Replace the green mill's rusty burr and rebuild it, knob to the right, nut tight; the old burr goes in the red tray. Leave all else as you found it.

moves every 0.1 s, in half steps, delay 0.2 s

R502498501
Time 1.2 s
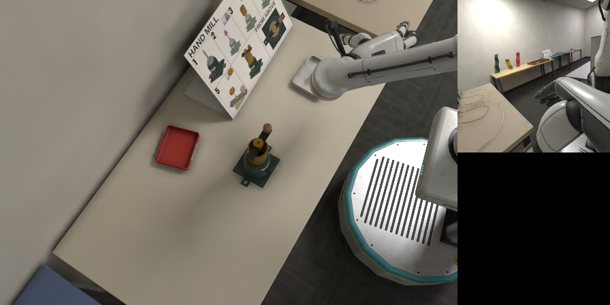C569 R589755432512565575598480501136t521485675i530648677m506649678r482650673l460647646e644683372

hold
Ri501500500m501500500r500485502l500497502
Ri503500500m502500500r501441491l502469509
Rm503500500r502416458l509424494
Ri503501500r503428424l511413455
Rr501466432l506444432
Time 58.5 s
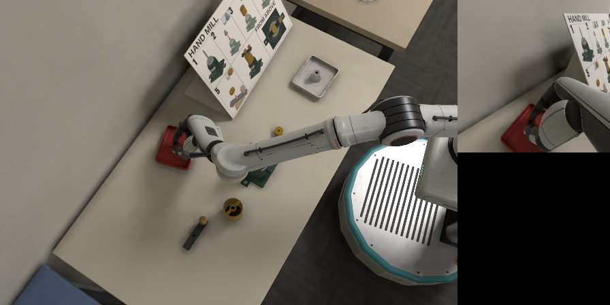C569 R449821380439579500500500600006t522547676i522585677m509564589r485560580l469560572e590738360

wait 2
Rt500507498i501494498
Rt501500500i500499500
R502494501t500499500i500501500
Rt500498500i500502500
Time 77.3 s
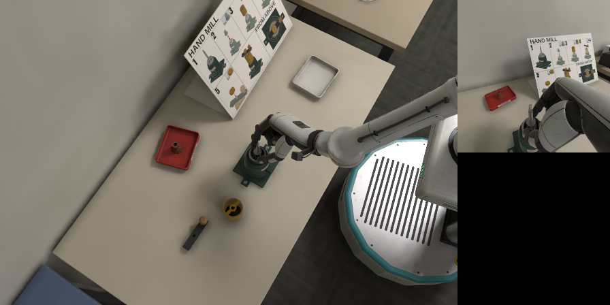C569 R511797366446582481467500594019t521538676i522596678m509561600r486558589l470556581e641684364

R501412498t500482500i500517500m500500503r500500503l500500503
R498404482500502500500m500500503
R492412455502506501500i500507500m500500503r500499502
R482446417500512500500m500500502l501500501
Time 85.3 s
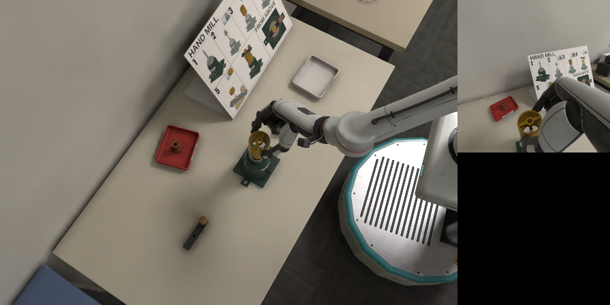C569 R512782366445581481467500594034t521525677i521597678m509564589r486560580l469560572e651681366

hold
hold
R501502503
R499510504
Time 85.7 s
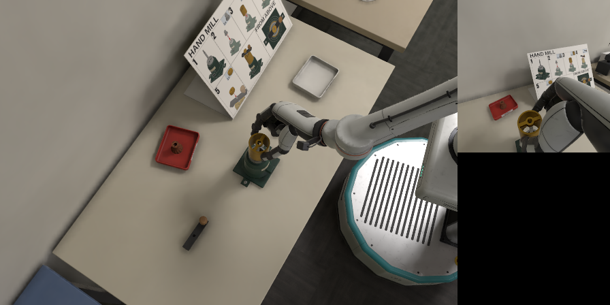C569 R512783366445581481467500595034t521525677i521597678m509564589r486560580l469560572e650681366

R499516504
R501518503
R503516502
R504512501
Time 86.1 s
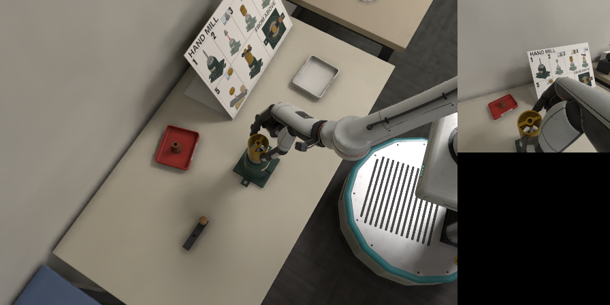C569 R511787366445581481467500595034t521525677i521597678m509564589r486560580l469560572e647682365

R503506499
R501504498
R502504497
R505502496
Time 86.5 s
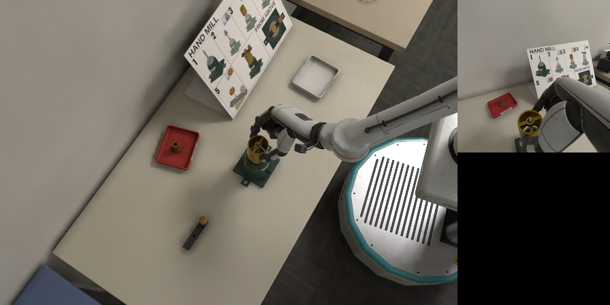C569 R511789367445581481468500595034t521526676i521598678m509564589r486560580l469560572e646683365

R507498500
R506498502
R502500504
R502500504
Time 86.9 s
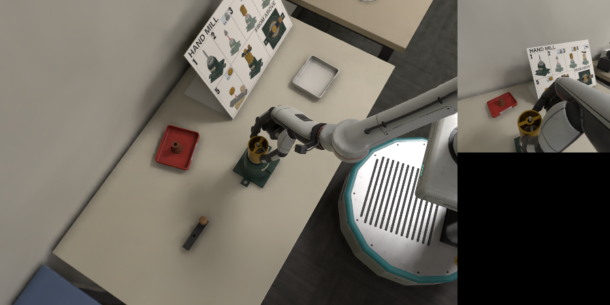C569 R511789367445581481467500595033t521526676i521598679m509564589r486560580l469560572e646683365

R501500503
R497502501
R499502497
R502504497
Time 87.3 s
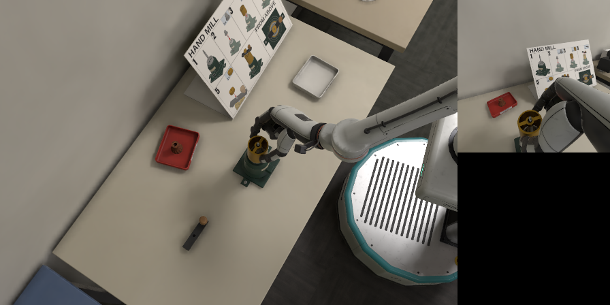C569 R511790367445581481467500595034t521526676i521598678m509564589r486560580l469560572e646683365

hold
R503504499
hold
R503502499
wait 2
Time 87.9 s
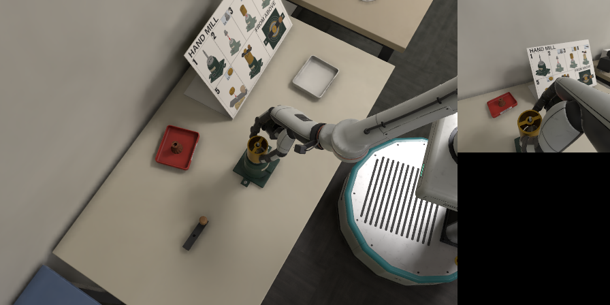C569 R511790367445581481467500595034t521526676i521598678m509564589r486560580l469560572e646683365

R503500499
R503496499
R501496498
R499498497
hold
R502498497
